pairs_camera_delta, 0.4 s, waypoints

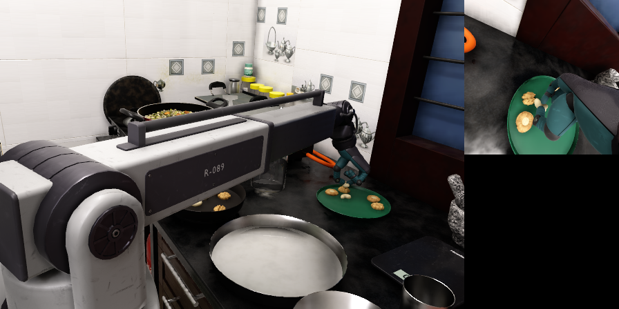R 331 95 1088, -28 91 32, 96 25 13, 0, tips 18 36 104, 20 57 103, 7 32 73, -8 29 66, -17 31 58. Base. Camera 1319, 5 -93 -35

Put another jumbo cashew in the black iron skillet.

position x=-154 y=-10 z=-54 rotation rx=-2.2 ry=+10.0 rz=+1.8 thumb thumb_x=+0 thumb_y=+2 thumb_z=-2 index index_x=+0 index_y=-4 index_z=-2 middle middle_x=+0 middle_y=+0 middle_z=+0 ring ring_x=+0 ring_y=+0 ring_z=-2 little little_x=+1 little_y=+0 little_z=+1 | base forward=+0 left=+0 turn_left=+0.0
